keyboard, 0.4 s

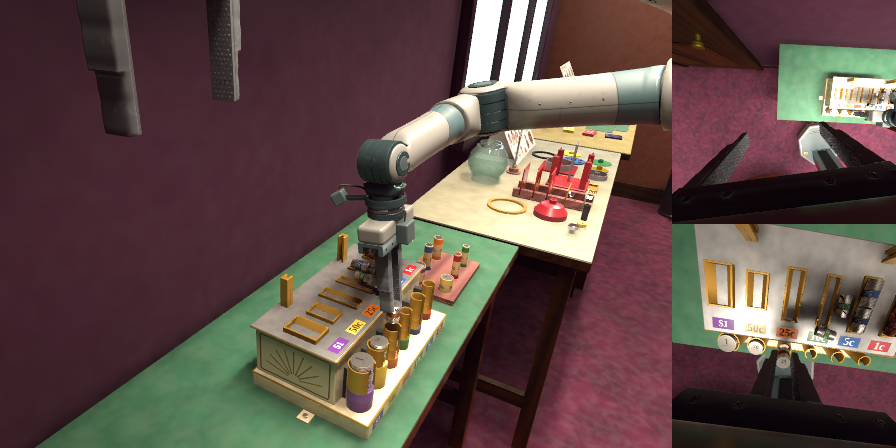R 121 509 762, 13 99 -8, 51 0 86, 24. L -124 89 415, 0 100 0, 34 0 94, 128. Base. Camera 673, 2 43 90, 100 -4 0

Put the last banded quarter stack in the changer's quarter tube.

R> f3 k1 l1 x9
